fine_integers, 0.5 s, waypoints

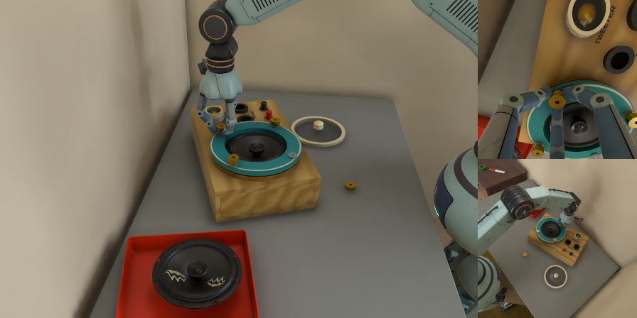R 617 44 131, 0 0 -100, -96 -28 0, 20, tips 0 -18 147, 15 9 146, -16 9 146. Base. Camera 318 918 688, 23 -78 -58, -96 -28 1
61726,4366,13086,-25148,18789,-19,1983,0,-1804,14739,1533,887,14637,-1581,860,14643,0,0,0

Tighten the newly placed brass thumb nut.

60116,4343,15569,-27098,15857,-10,3414,0,-2590,14662,2205,1358,14649,-2134,1242,14642,29,36,1
